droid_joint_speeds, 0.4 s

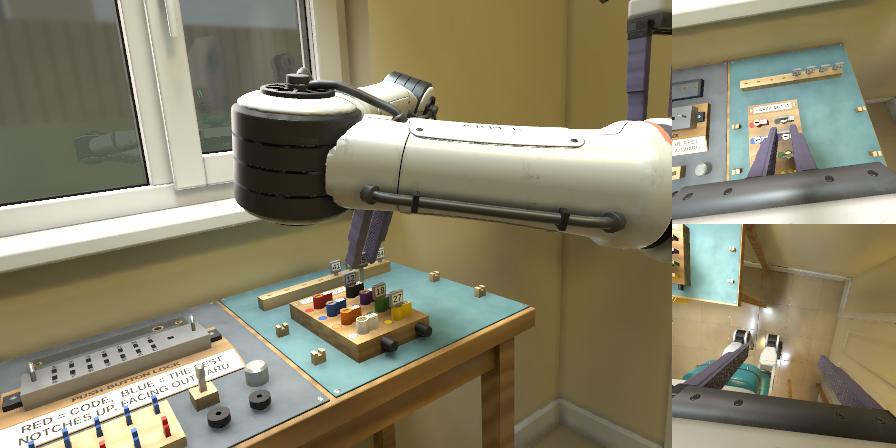R joints 143 47 -94 107 -43 111 -112, 303 -204 1145, 0 0 -100, 0 -100 0, 128. L joints 105 53 -91 112 -102 82 -119, 531 229 962, 46 0 -89, 0 -100 0, 23. Torso joints 280. Base. Camera -37 627 1174, 83 -52 -22, -55 -83 -9

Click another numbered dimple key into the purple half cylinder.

[0.00, 0.00, 0.00, 0.00, 0.00, 0.00, 0.00, 0.00, -0.03, 0.03, -0.01, 0.06, -0.04, -0.03, 0.04, 1.00, 0.000, 0.000, 0.000, 0.000]
